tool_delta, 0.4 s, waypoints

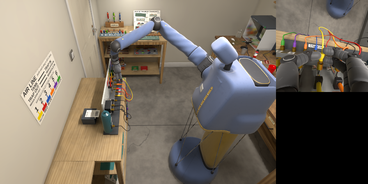R -171 1043 1265, 13 99 -9, 14 -11 -98, 3, tips 0 -14 158, 15 10 159, -15 13 160. Base. Camera 2076, 0 69 73, 100 0 0

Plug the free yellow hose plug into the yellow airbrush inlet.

R493499499512504499497t500515490i500488493m500484491 B500500501
